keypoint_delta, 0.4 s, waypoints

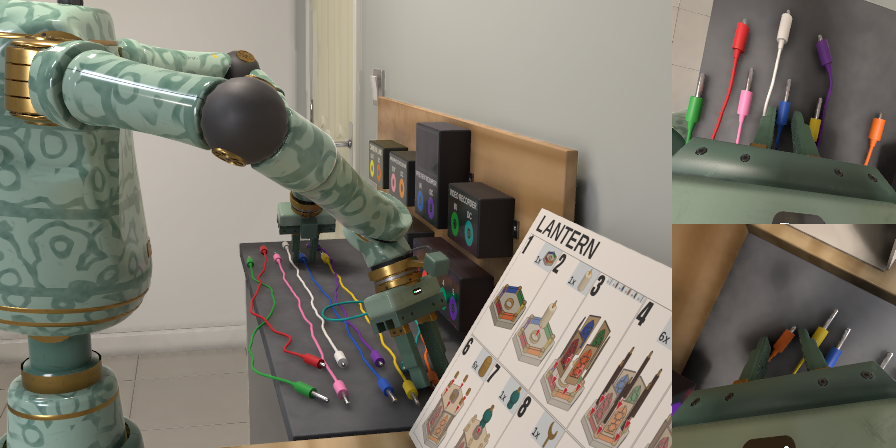R 123 425 1025, 33 90 -27, -63 0 -78, 41. L -67 427 1647, -8 90 42, 98 0 18, 23. Base. Camera 442, 0 21 98, 100 0 0

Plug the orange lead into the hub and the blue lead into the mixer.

R501485500500499500499499500 L500501500500500500500500500 B500500500
